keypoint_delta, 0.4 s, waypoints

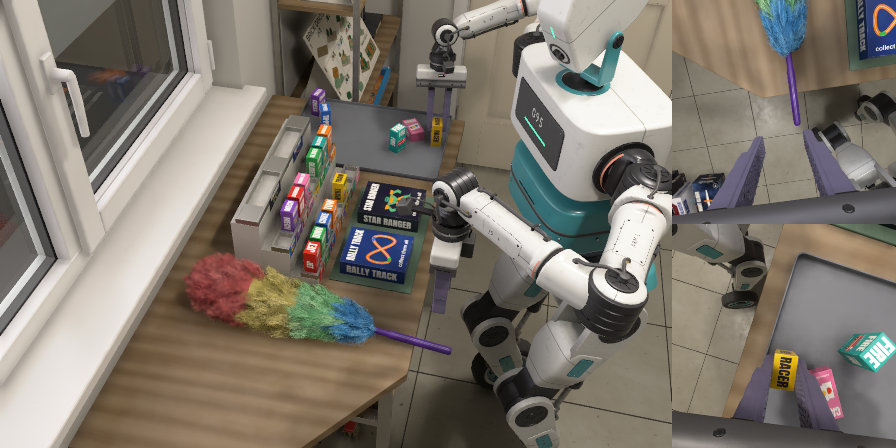R 268 1196 1706, -2 98 -21, -100 0 9, 27. L 191 1058 960, 0 100 0, 25 0 97, 50. Base. Camera 1255, 0 67 74, 100 1 0

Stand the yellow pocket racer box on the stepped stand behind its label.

R500475500496500500504500500 L499501500501499500502499500 B500500500
